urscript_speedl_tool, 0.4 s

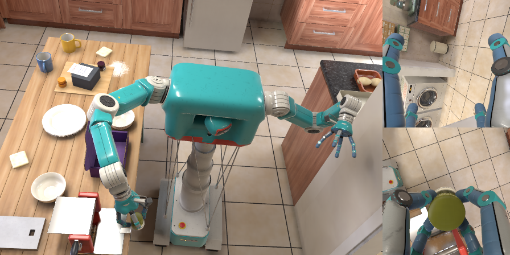R -67 1144 542, 33 91 -24, -87 20 -46, 38, tips 0 -25 122, 25 0 123, 0 26 123, -27 0 122. L 722 1124 883, -33 47 -82, -80 33 51, 126, tips 0 73 123, 73 0 123, 0 -73 123, -73 0 123. Base. Camera 2329, 8 76 64, 99 -11 0

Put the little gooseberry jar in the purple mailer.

speedl(in_tool([-0.003, 0.000, -0.001, 0.00, 0.00, 0.00]), a=5) # right
rq_move(207) # right
set_thumb([0.000, 0.000, 0.000]) # right
set_index([0.000, 0.000, 0.000]) # right
set_middle([0.000, 0.000, 0.000]) # right
set_ring([0.000, 0.000, 0.000]) # right
speedl(in_tool([0.000, 0.001, 0.000, 0.00, 0.00, 0.00]), a=5) # left
rq_move(0) # left
set_thumb([0.000, 0.000, 0.000]) # left
set_index([0.000, 0.000, 0.000]) # left
set_middle([0.000, 0.000, 0.000]) # left
set_ring([0.000, 0.000, 0.000]) # left
set_base([0.009, 0.007, -0.207])
